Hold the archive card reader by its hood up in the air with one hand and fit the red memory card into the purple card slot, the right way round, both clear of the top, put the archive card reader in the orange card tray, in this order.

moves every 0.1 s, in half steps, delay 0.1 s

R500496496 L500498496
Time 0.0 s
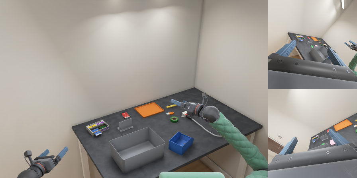C527 R560685567433507573568544558110e683771510 L402708494530507595590465474110e373793354

R500494496 L500496496
R500488496e502486500 L498488498e501494504
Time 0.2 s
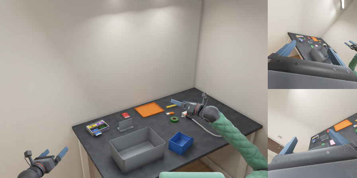C527 R560685567433507573568544558110e683771510 L403708494530507595590465474110e373793354

R499478496e500478500 L498478498e501484504
R500468496e500468500 L500468496e501474504
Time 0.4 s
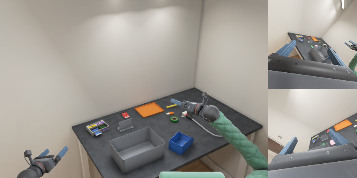C527 R560683567433507573568544558110e683770510 L402707494530507595590465474110e372793355

R500462496e500460500 L500462496e501468504
R500452498e502450500 L500452498e501460506
